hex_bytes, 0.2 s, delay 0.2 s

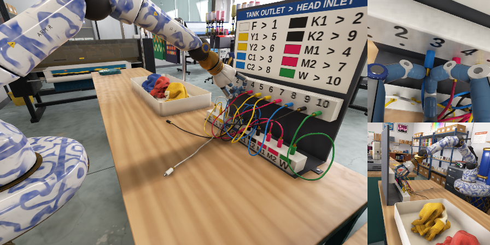R 219 214 713, 67 68 29, 28 13 -95, 3, tips 0 -13 133, 9 6 131, -2 4 131. Base. Camera 1190, -1 44 90, 100 3 0

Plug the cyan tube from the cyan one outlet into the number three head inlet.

7D080A781800800800D268007DF8078238128097AC82E808800800800
